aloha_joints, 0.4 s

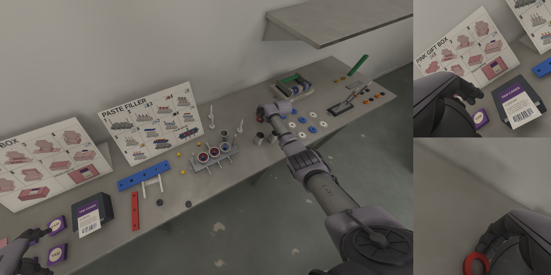R joints 30 36 46 29 -46 4, 550 -653 15, 0 0 -100, 89 -45 0, 36, tips 15 20 124, 23 71 125, 5 71 125, -11 40 63, -27 38 58. L joints 2 39 134 31 -92 26, 443 358 216, 0 0 -100, -100 0 0, 96, tips 15 12 123, 26 -105 124, 5 -106 125, -16 -106 122, -40 -102 103. Torso joints 527. Base. Head -34 58. Camera 217 -39 776, 44 -30 -85, -56 -83 0
[0.040, 0.684, 2.346, 0.546, -1.610, 0.458, 1.00, 0.015, 0.012, 0.123, 0.026, -0.105, 0.124, 0.005, -0.106, 0.125, -0.016, -0.106, 0.122, -0.040, -0.102, 0.103, 0.517, 0.626, 0.810, 0.500, -0.798, 0.065, 0.37, 0.015, 0.020, 0.124, 0.023, 0.071, 0.125, 0.005, 0.071, 0.125, -0.011, 0.040, 0.063, -0.027, 0.038, 0.058, 0.527, 0.000, 0.000, 0.000, -0.592, 1.010]

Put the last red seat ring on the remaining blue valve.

[0.040, 0.683, 2.346, 0.546, -1.610, 0.458, 1.00, 0.015, 0.012, 0.123, 0.026, -0.105, 0.124, 0.005, -0.106, 0.125, -0.016, -0.106, 0.122, -0.040, -0.102, 0.103, 0.477, 0.660, 0.936, 0.503, -0.881, 0.122, 0.22, 0.016, 0.029, 0.123, 0.023, 0.066, 0.125, 0.005, 0.067, 0.124, -0.011, 0.040, 0.058, -0.027, 0.038, 0.055, 0.527, 0.000, 0.000, 0.000, -0.592, 1.010]
